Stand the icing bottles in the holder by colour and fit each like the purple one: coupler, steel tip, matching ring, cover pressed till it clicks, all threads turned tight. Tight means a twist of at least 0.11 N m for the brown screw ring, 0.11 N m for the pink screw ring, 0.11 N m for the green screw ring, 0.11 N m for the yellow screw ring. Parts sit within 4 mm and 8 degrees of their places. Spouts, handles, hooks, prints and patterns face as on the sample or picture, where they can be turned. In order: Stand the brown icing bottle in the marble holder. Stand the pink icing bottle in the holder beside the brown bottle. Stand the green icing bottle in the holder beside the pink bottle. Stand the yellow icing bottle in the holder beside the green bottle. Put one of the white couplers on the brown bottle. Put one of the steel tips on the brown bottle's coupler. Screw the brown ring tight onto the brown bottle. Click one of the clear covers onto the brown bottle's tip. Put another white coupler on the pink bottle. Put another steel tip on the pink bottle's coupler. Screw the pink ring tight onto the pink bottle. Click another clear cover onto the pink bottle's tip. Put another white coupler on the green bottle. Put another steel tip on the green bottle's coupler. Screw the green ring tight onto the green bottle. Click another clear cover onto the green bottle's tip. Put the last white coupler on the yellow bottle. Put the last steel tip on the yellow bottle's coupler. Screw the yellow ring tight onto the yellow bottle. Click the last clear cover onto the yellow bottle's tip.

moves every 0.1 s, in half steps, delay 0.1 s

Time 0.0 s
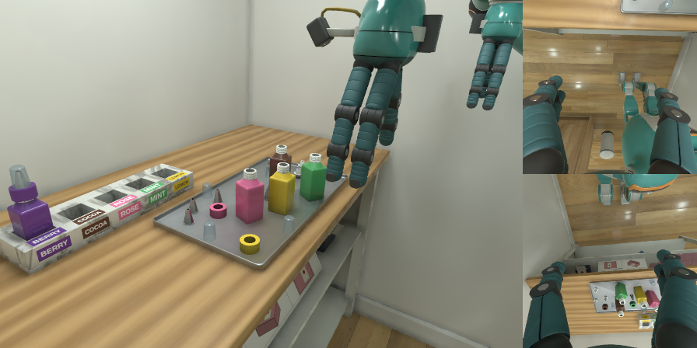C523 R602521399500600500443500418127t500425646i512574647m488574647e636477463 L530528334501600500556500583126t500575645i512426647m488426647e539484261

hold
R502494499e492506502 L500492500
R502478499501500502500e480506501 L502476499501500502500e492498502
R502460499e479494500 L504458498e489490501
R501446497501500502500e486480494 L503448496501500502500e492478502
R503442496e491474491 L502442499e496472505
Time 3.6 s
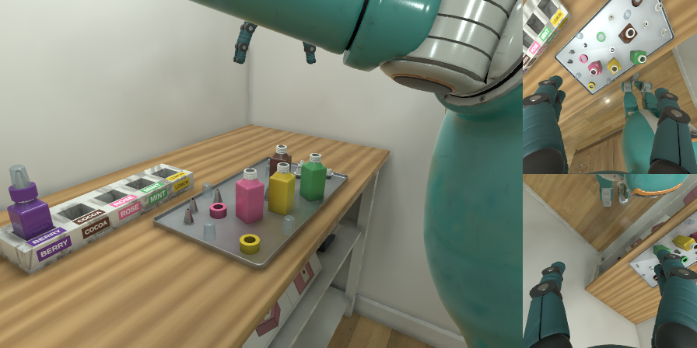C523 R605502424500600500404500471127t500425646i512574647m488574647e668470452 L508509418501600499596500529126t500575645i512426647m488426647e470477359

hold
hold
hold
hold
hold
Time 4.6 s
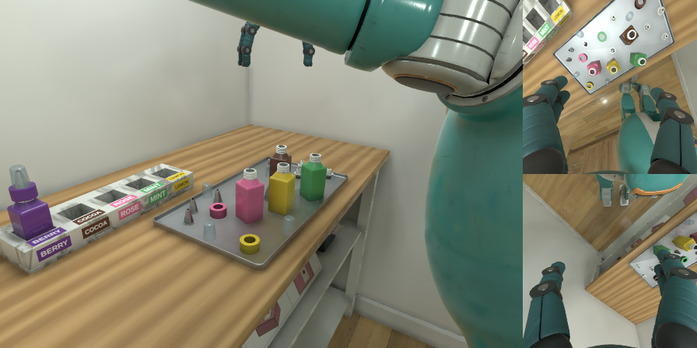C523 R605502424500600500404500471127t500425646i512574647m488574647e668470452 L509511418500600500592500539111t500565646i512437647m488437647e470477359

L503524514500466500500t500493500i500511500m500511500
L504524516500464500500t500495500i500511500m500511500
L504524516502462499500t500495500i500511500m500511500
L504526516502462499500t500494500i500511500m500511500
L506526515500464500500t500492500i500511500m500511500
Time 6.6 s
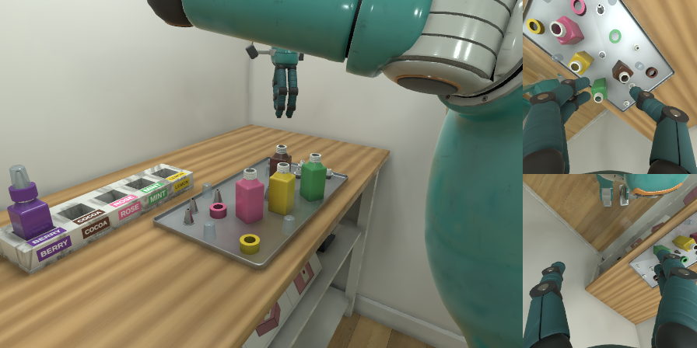C523 R605502424500600500404500471127t500425646i512574647m488574647e668470451 L514538435500600500479500598056t500538646i512464647m488464647e473486373

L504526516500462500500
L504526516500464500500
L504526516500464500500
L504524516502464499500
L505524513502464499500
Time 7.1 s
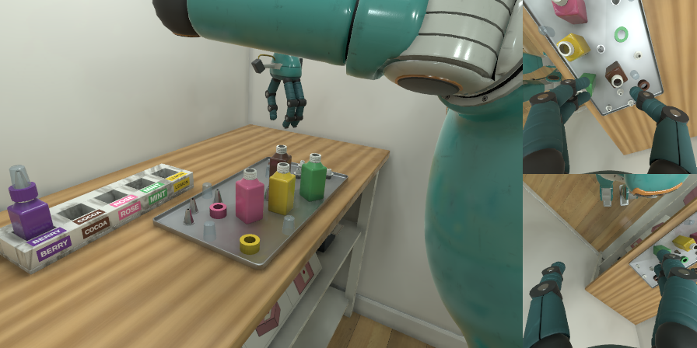C523 R605502424500600500404500471127t500425646i512574647m488574647e668470451 L515545439500600500447500585057t500538646i512464647m488464647e474490377

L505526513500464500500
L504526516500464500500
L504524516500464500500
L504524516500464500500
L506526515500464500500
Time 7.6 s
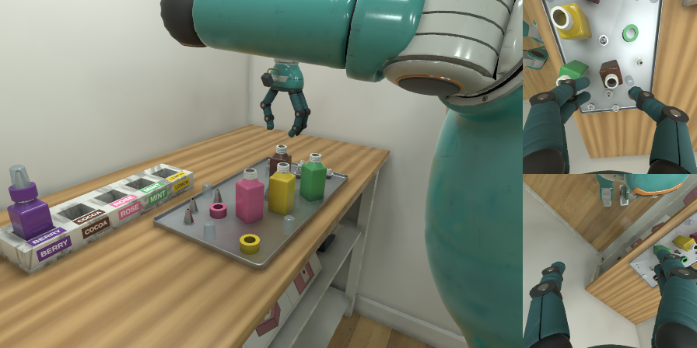C523 R605502424500600500404500471127t500425646i512574647m488574647e668470451 L516552443500600500421500562057t500538646i512464647m488464647e476493380

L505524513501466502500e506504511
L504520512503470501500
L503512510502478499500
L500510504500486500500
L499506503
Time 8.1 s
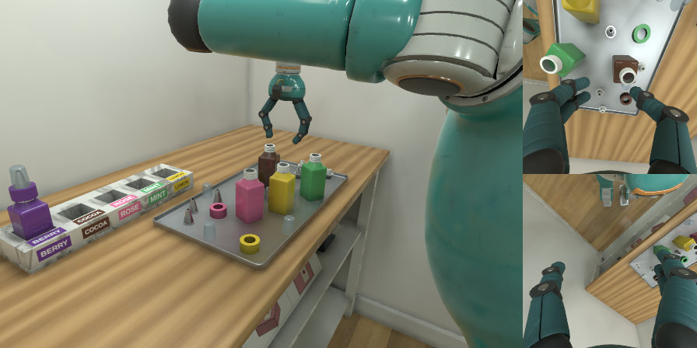C523 R605502424500600500404500471127t500425646i512574647m488574647e668470452 L517557446500600500409500541057t500538646i512464647m488464647e477495383

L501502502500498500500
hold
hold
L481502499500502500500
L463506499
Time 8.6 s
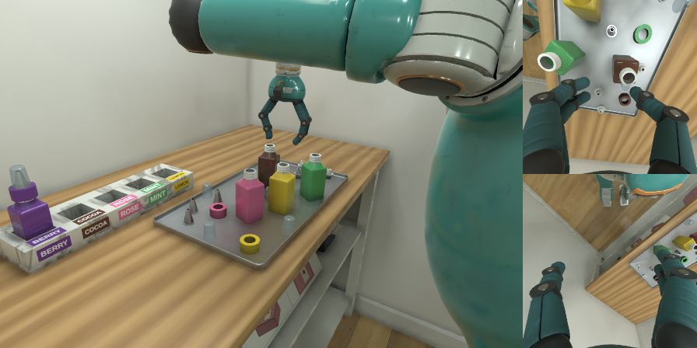C523 R605502424500600500404500471127t500425646i512574647m488574647e668470452 L516557446500600500409500540057t500538646i512464647m488464647e477495382

L460508501500502500500
L467506502
L481502499500502500500
L493500499
hold
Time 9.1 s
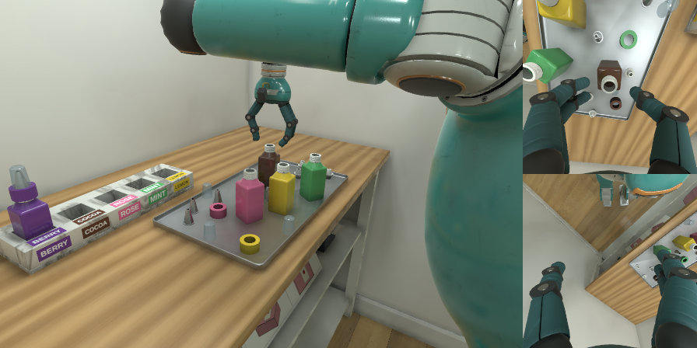C523 R605502424500600500404500471127t500425646i512574647m488574647e668470452 L509558446500600500409500542057t500538646i512464647m488464647e475495379

hold
L500520500500498500500
L500540500500494500500
L500554500
L501556502
L500548500
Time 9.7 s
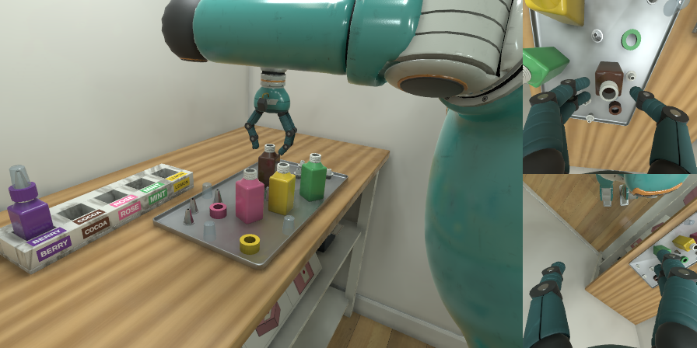C523 R605502424500600500404500471127t500425646i512574647m488574647e668470452 L509567446500600500408500539057t500538646i512464647m488464647e475500380

L500532500
L500516500
hold
hold
hold
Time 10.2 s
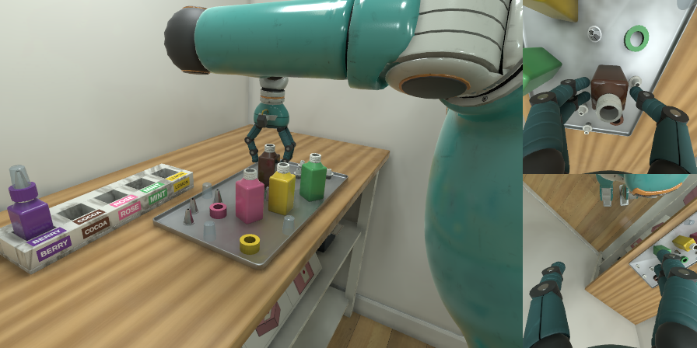C523 R605502424500600500404500471127t500425646i512574647m488574647e668470451 L509573446500600500408500539057t500538646i512464647m488464647e476502380

Lt500495500i500505500m500505500
hold
Lt500495500i500505500m500505500
Lt500495500i500505500m500505500
Lt500494500i500505500m500505500
Lt500494500i500505500m500505500
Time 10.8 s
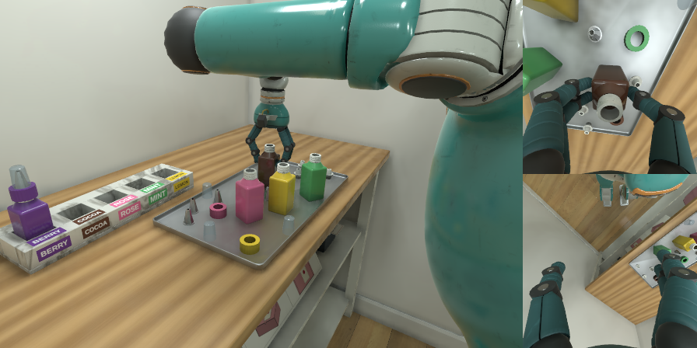C523 R605502424500600500404500471127t500425646i512574647m488574647e668470452 L509573446500600500408500539044t500531646i512470647m488470647e476502380

Lt500497499i500502499m500502499
Lt500491497i500506498m500506498
Lt500485495i500511497m500511497
Lt500483495i500513497m500513497
L500488500i500513497m500513497
L499470498i500513497m500513497
L484454490
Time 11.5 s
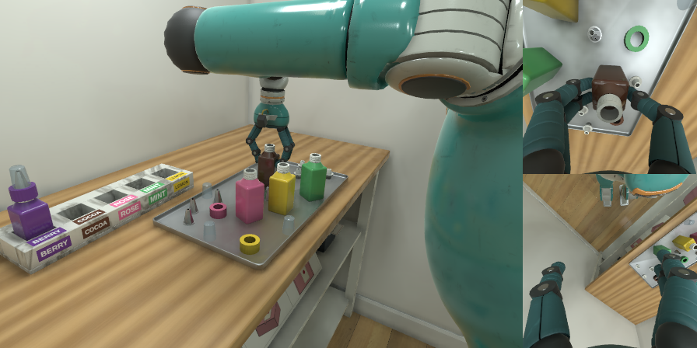C523 R605502424500600500404500471127t500425646i512574647m488574647e668470452 L509572446500600500408500539040t500529645i512471646m488471646e475501380

L459448474
L437454461500502500500
L421466453500504500500
L414478448499504498500
L412486445500504500500
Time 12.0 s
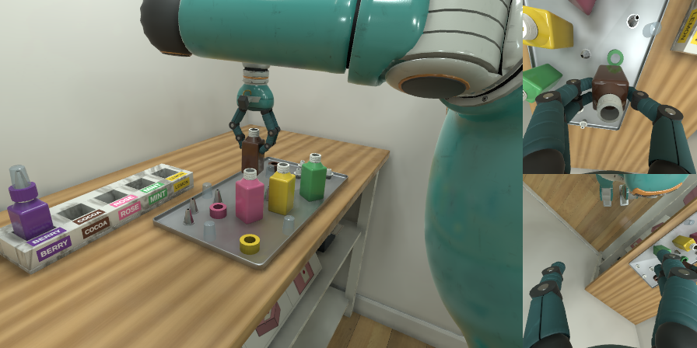C523 R605502424500600500404500471127t500425646i512574647m488574647e668470452 L494560437500600500409500541040t500529645i512472646m488471646e469494365

L410490445500504500500
L410494445e490472438
L410496445498502501500
L413496446498504501500
L410498445498504501500
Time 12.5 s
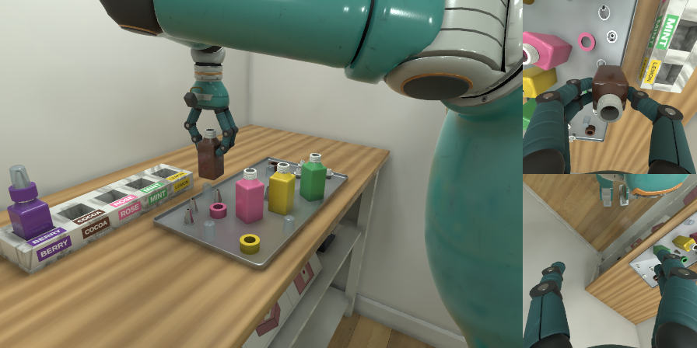C523 R605502424500600500404500471127t500425646i512574647m488574647e668470452 L470559423500600500410500544040t500529645i512472646m488471646e466487347

L410498445501504502500
L412498445
L412498445500504500500
L410498445
L411498447498504501500
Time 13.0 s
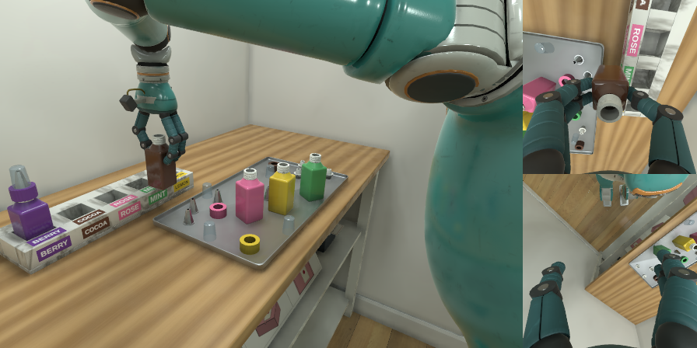C523 R605502424500600500404500471127t500425646i512574647m488574647e668470452 L445558408500600500412500547040t500529645i512472646m488472646e466484337

L411498447
L412496445500504500500
L418496448
L427498455
L440498464499502503500
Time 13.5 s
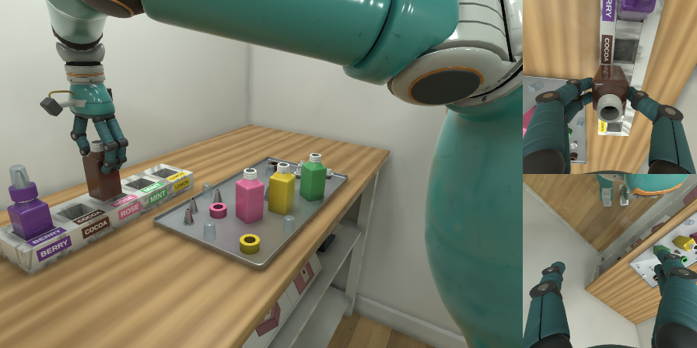C523 R605502424500600500404500471127t500425646i512574647m488574647e668470452 L421558394501600500413500549040t500529645i512472646m488472646e466486336

L457496475
L475502486500502500500
L490510494
L499512498
hold
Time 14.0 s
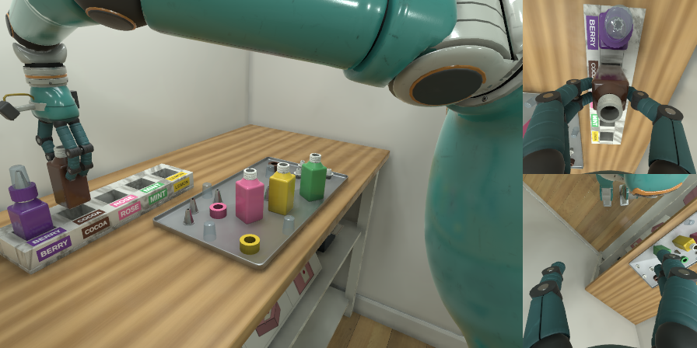C523 R605502424500600500404500471127t500425646i512574647m488574647e668470452 L413559389500600500414500551040t500529645i512472646m488472646e466488337

hold
hold
L500500500
L499502503
L498506505
L497508506
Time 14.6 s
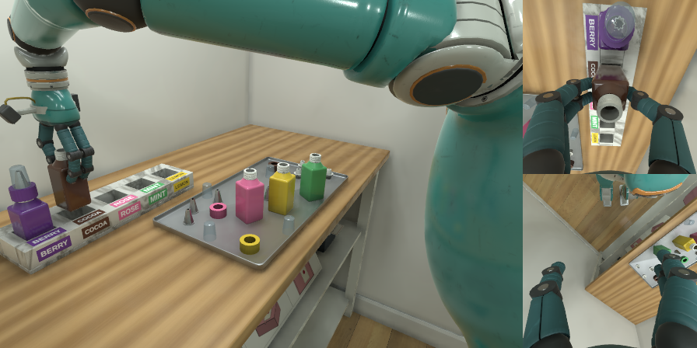C523 R605502424500600500404500471127t500425646i512574647m488574647e668470452 L413560389500600500414500550040t500529645i512472646m488472646e466488338

L497510504
L500510500
L502510499
L500510500
L500510500
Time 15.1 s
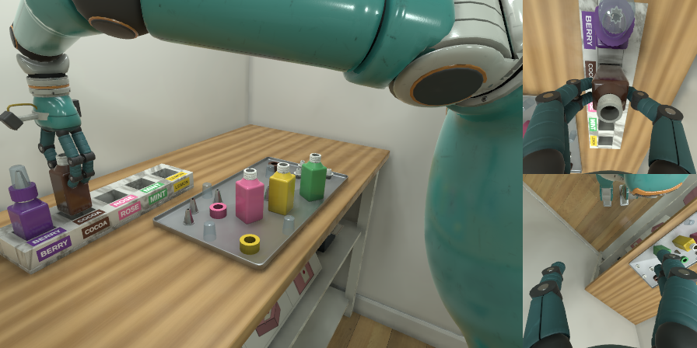C523 R605502424500600500404500471127t500425646i512574647m488574647e668470452 L413563390500600500414500551040t500529645i512472646m488472646e465490339

L500510500
L500510500
L500512500
L500512500
L500510500
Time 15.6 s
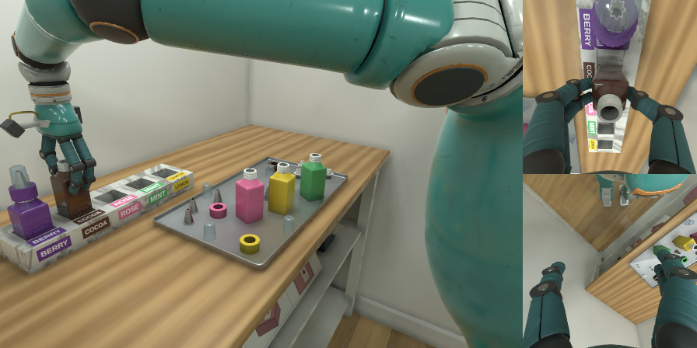C523 R605502424500600500404500471127t500425646i512574647m488574647e668470452 L413566390500600500414500550040t500529645i512472646m488472646e465491339

L500510500
L501510502
L501510502
L500510500
L500510500
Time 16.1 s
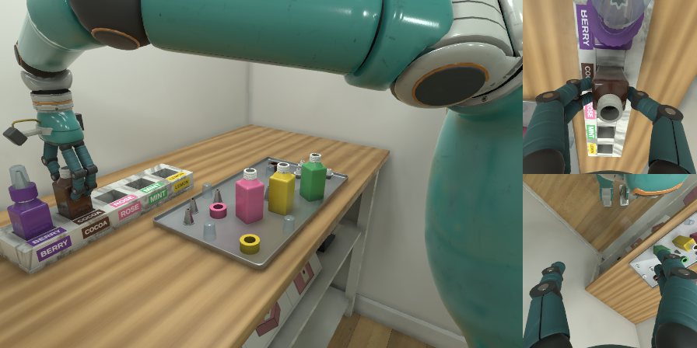C523 R605502424500600500404500471127t500425646i512574647m488574647e668470452 L413569390500600500414500550040t500529645i512472646m488472646e465492340

L500510500
L500510500
L499510498
L500510500
L500508500
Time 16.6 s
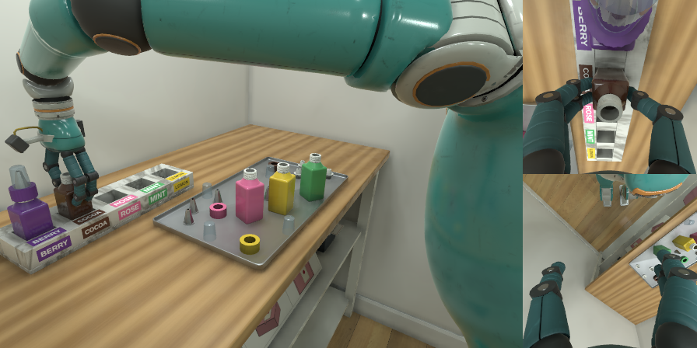C523 R605502424500600500404500471127t500425646i512574647m488574647e668470452 L413572390500600500414500550040t500529645i512472646m488472646e465494340

L500498500
hold
hold
hold
hold
hold
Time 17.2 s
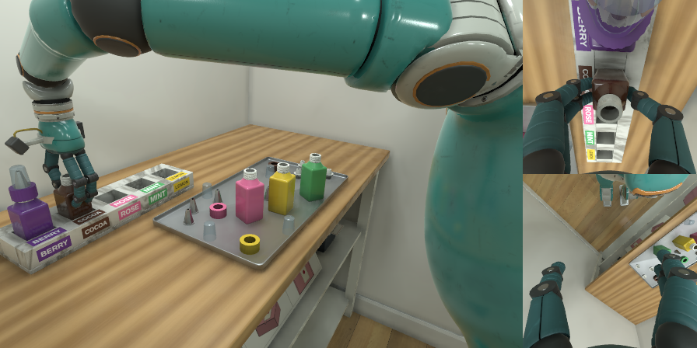C523 R605502424500600500404500471127t500425646i512574647m488574647e668470452 L413572390500600500414500550040t500529645i512472646m488472646e465494340

Lt500485496
Lt500493499i500506499m500506499
Lt500501500i500499500m500499500
L502498499t500501500i500498500m500498500
L500494500t500502500i500497500m500497500
L500478500t500503500i500496500m500496500
L503458501t500507500i500494500m500494500
L516442505498502501500t500506500
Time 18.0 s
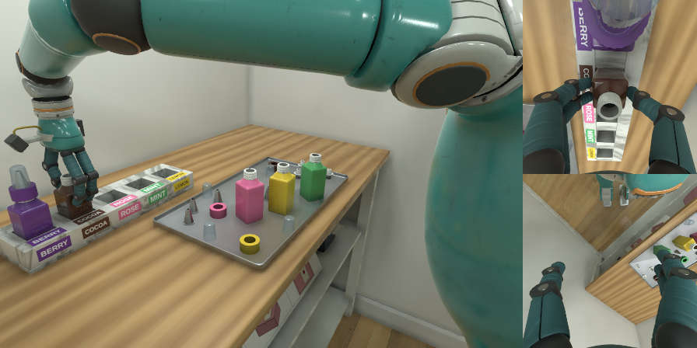C523 R605502424500600500404500471127t500425646i512574647m488574647e668470452 L413569390500600500414500550048t500532645i512468646m488468646e465491339

L532436510498504501500i500497500m500497500
L559446518500508500500
L583464524502512499500
L599478525500514500500
L602488521500514500500
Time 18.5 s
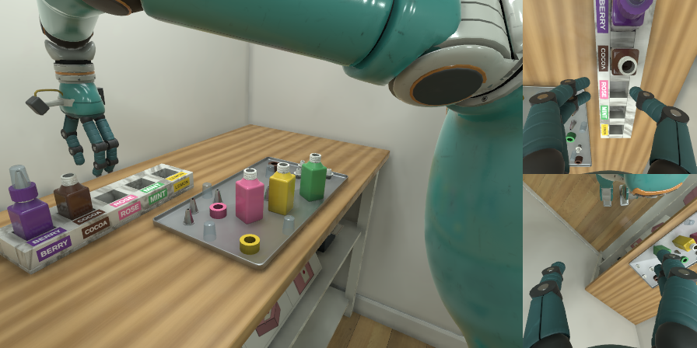C523 R605502424500600500404500471127t500425646i512574647m488574647e668470452 L428556394499600500418499557056t500537645i512464646m488464646e467482331

L603496520499516498500
L606502517499516498500
L607504514499514498500
L608504511501514497500
L606506512501514497500
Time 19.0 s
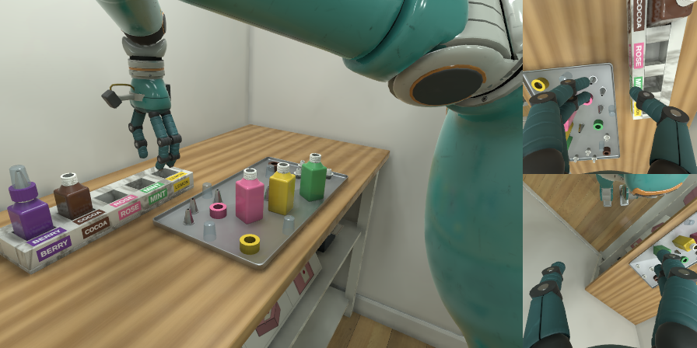C523 R605502424500600500404500471127t500425646i512574647m488574647e668470452 L456555398499600500426500567056t500537645i512464646m488464646e469478327

L608508511500514500500
L607510509500514500500
L605508510499514498500
L594506511499514498500
L583506511501512497500
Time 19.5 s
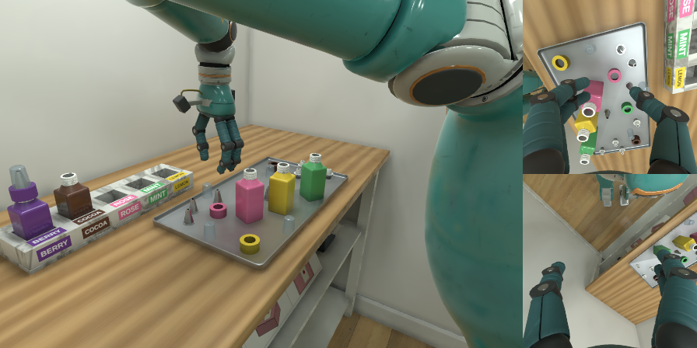C523 R605502424500600500404500471127t500425646i512574647m488574647e668470452 L485557401499600500436500577056t500537645i512464646m488464646e467481332

L561504509501508497500e496508527
L541504505500506500500e497508524
L522500504e498506513
L507502501
hold
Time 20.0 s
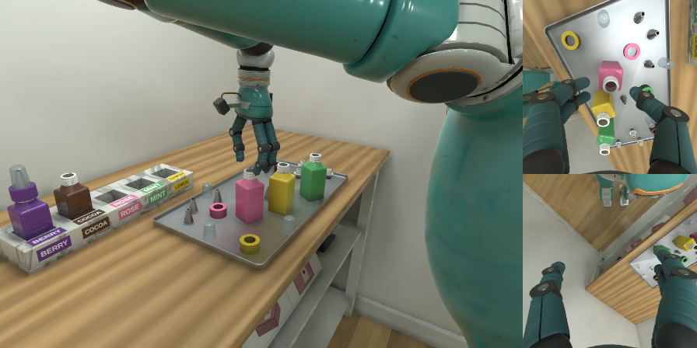C523 R605502424500600500404500471127t500425646i512574647m488574647e668470451 L498558403499600500441499580056t500537645i512464646m488464646e467483337

hold
L498514501
L499530503
L499544503499498498500
L499550503
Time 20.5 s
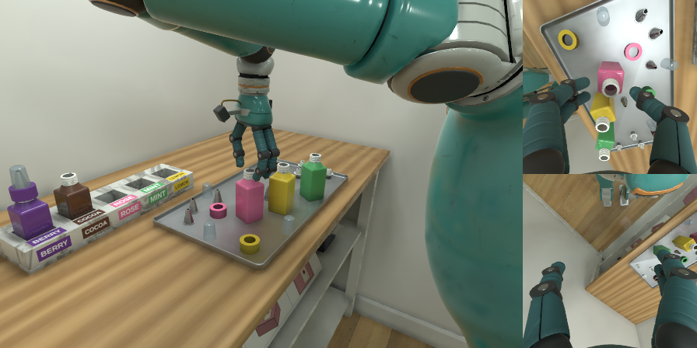C523 R605502424500600500404500471127t500425646i512574647m488574647e668470451 L497564403500600500440500580056t500537645i512464646m488464646e466486338

L500548500
L500544500
L500534500
L500524500
L500512500
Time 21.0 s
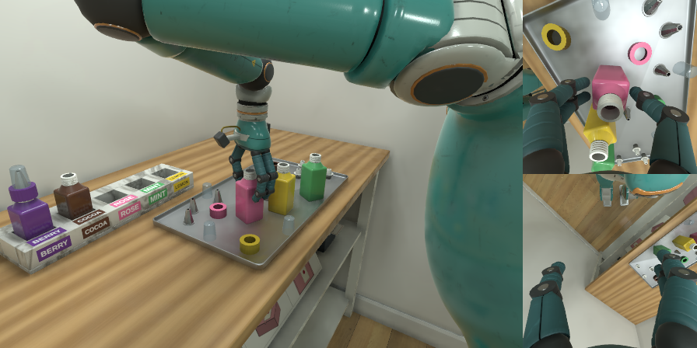C523 R605502424500600500404500471127t500425646i512574647m488574647e668470451 L497574403500600499440501580056t500537645i512464646m488464646e465491340

L500504500
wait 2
L498498501t500495500i500505500m500505500
hold
Lt500495500
Lt500495500i500505500m500505500
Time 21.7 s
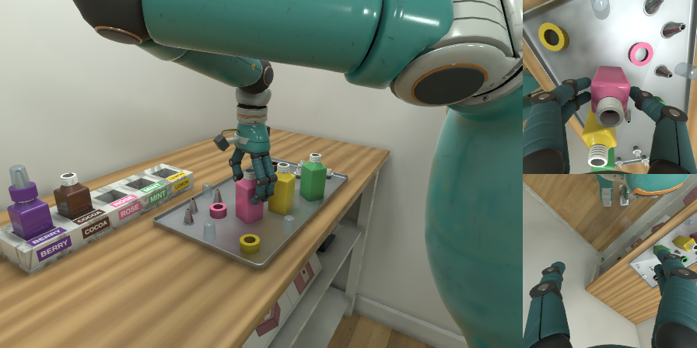C523 R605502424500600500404500471127t500425646i512574647m488574647e668470451 L497575403500600500440500580049t500534646i512468646m488468646e465491340

Lt500495500i500505500m500505500
Lt500495500i500505500m500505500
Lt500497500i500501500m500502500
Lt500491498i500506499m500506499
Lt500485495i500510497m500511497
Lt500483495i500513497m500512497
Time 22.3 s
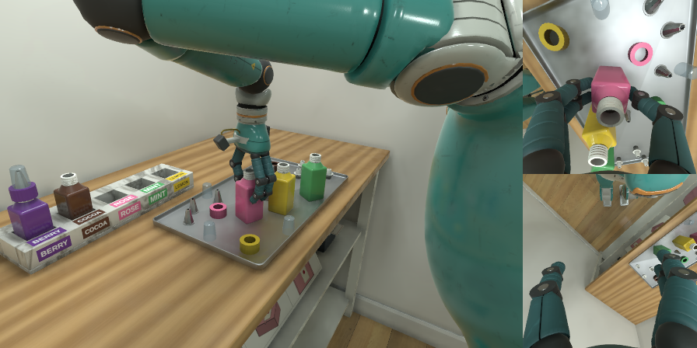C523 R605502424500600500404500471127t500425646i512574647m488574647e668470451 L497575403500600500440500580041t500529645i512471647m488471647e465491340

Lt500483495i500514497m500514497
L500496500
L498482501
L492464502503498501500
L469454501503496501500
L442454501500492500500
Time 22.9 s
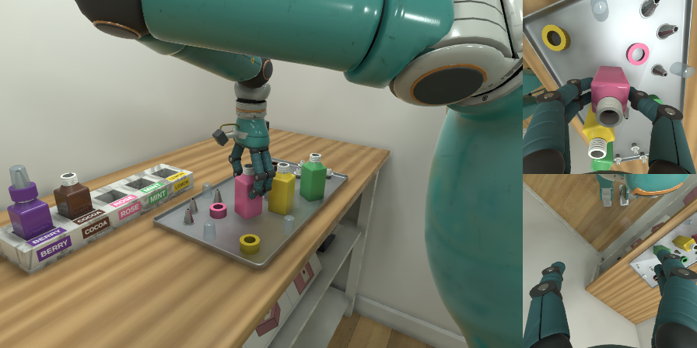C523 R605502424500600500404500471127t500425646i512574647m488574647e668470451 L496570403500600501439499579040t500529645i512472647m488472647e466487337

L420464503497488499500
L407472504500486500500
L400480503500486500500
L400484503500486500500
L400488503500484500500
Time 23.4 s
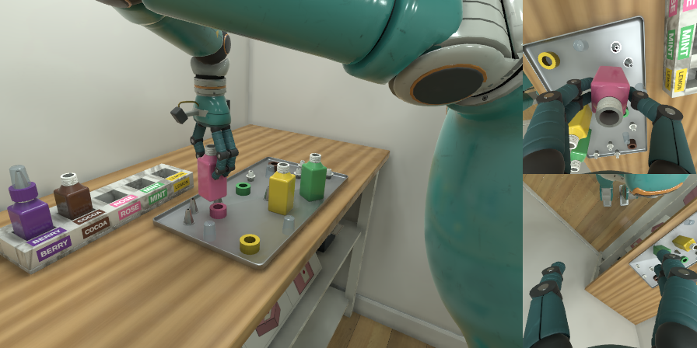C523 R605502424500600500404500471127t500425646i512574647m488574647e668470451 L472562404500600500430500572040t500529645i512472647m488472647e467482332

L400490503501484502500
L401492505501484502500
L401494505500486500500
L400494503498486501500e495514530
L403494504499484503500
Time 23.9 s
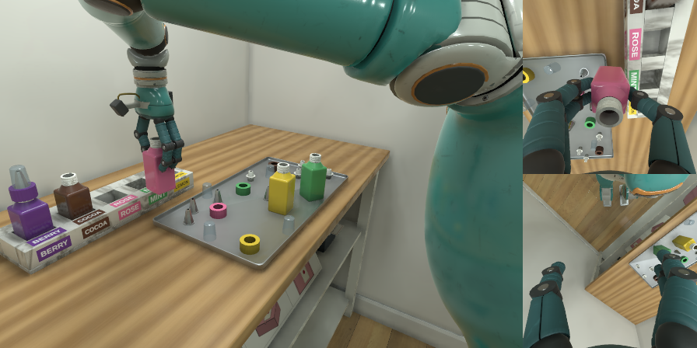C523 R605502424500600500404500471127t500425646i512574647m488574647e668470451 L445560406501600500421501561040t500529645i512472647m488472647e466486337

L412492505501486502500
L425494503501488502500
L444496500500492500500
L462498500500494500500
L480504501
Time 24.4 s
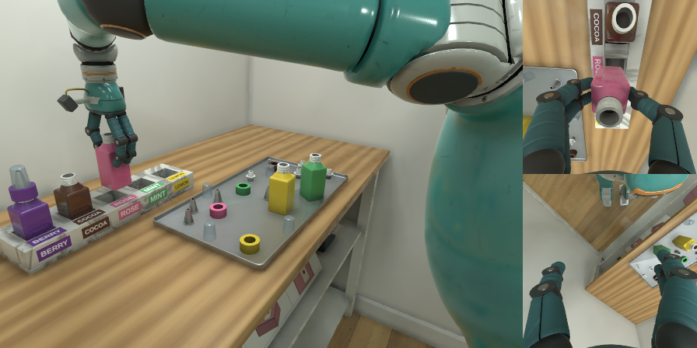C523 R605502424500600500404500471127t500425646i512574647m488574647e668470451 L425558406501600500415501552040t500529645i512472647m488472647e465491345

L494512501
L500510500499500503500
hold
hold
L500500500
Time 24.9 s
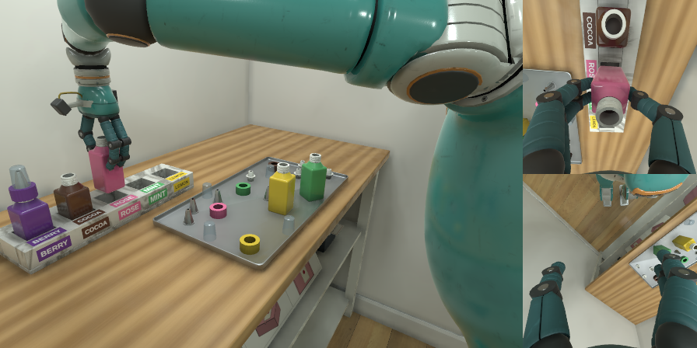C523 R605502424500600500404500471127t500425646i512574647m488574647e668470452 L423560407500600500414500551040t500529645i512472647m488472647e465492346

L500504500
L499508498
L499510498
L499510498
L500510500
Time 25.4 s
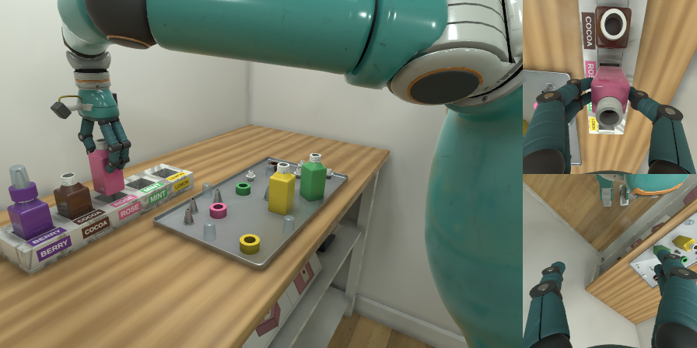C523 R605502424500600500404500471127t500425646i512574647m488574647e668470452 L423562406500600500414500551040t500529645i512472647m488472647e465492346

L500510500
L500512500
L500510500
L500510500
L500510500
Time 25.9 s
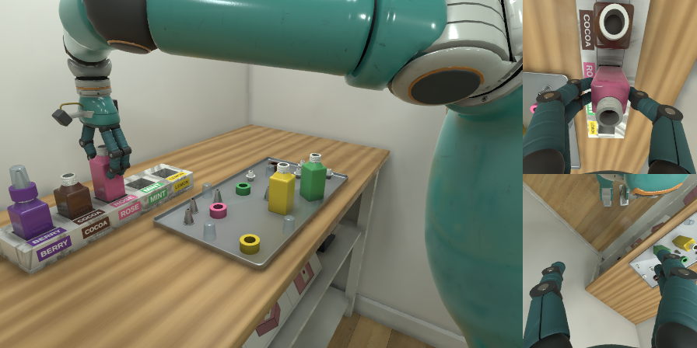C523 R605502424500600500404500471127t500425646i512574647m488574647e668470451 L423565406500600500414500551040t500529645i512472647m488472647e465494346

L500512500
L500510500
L500510500
L500510500
L500510500
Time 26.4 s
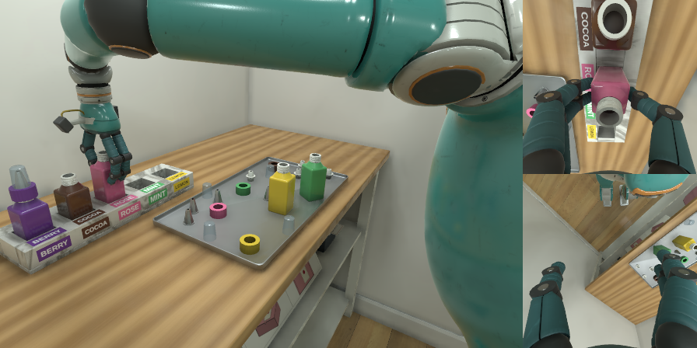C523 R605502424500600500404500471127t500425646i512574647m488574647e668470452 L423569406500600500414500551040t500529645i512472647m488472647e465495347

L500510500
L501510502
L501510502
L500510500
L499510498
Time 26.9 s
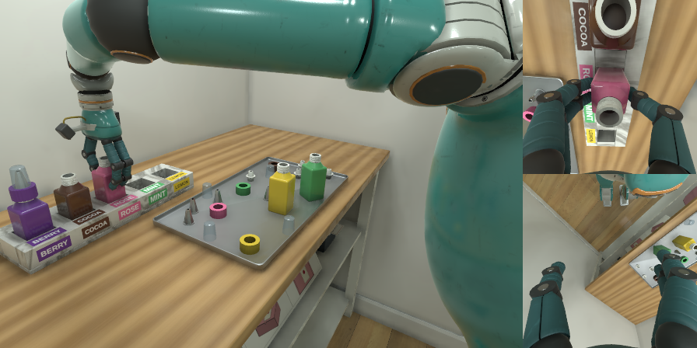C523 R605502424500600500404500471127t500425646i512574647m488574647e668470452 L423572407500600500414500551040t500529645i512472647m488472647e465496347

L500512500
L500512500
L500510500
L500506500
hold
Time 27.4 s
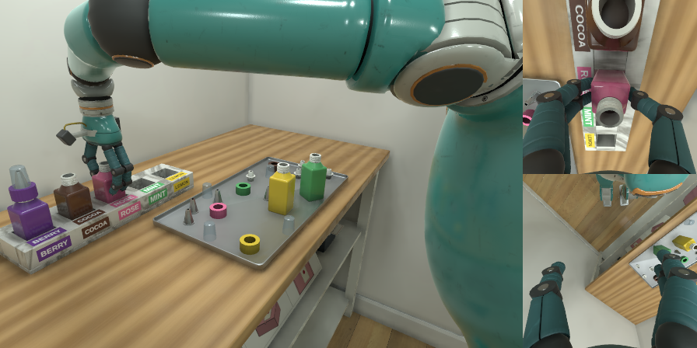C523 R605502424500600500404500471127t500425646i512574647m488574647e668470451 L423574406500600500414500551040t500529645i512472647m488472647e465497347

L500498500
hold
L500500500
hold
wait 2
Lt500492498i500507498m500507498
